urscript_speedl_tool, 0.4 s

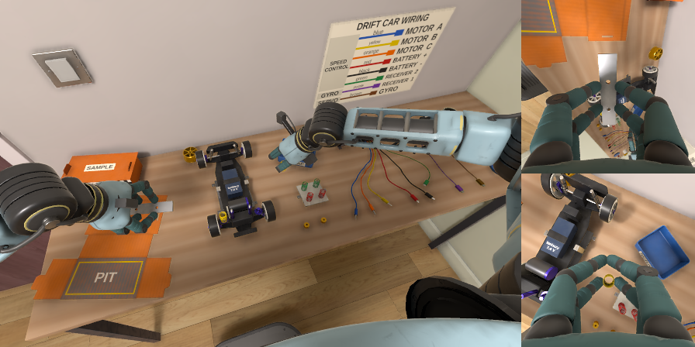R 56 511 440, -35 87 36, 73 1 69, 0, tips 19 -8 130, 19 5 131, -19 16 131, -19 -14 131. L -246 453 250, 15 89 43, -5 -43 90, 17, tips 19 16 131, 19 -17 131, -19 -15 131, -19 17 131. Base. Head -17 53. Camera 656, 0 80 60, 100 0 0

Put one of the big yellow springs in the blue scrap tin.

speedl(in_tool([0.061, 0.224, 0.048, -0.31, 0.00, 0.50]), a=5) # right
rq_move(254) # right
set_thumb([0.000, 0.000, 0.000]) # right
set_index([0.000, 0.000, 0.000]) # right
set_middle([0.000, 0.000, 0.000]) # right
set_ring([0.000, 0.000, 0.000]) # right
speedl(in_tool([-0.001, 0.000, 0.000, 0.00, 0.00, 0.00]), a=5) # left
rq_move(249) # left
set_thumb([0.000, 0.000, 0.000]) # left
set_index([0.000, 0.000, 0.000]) # left
set_middle([0.000, 0.000, 0.000]) # left
set_ring([0.000, 0.000, 0.000]) # left
set_base([0.000, 0.000, 0.000])
set_head([0.00, 0.00])
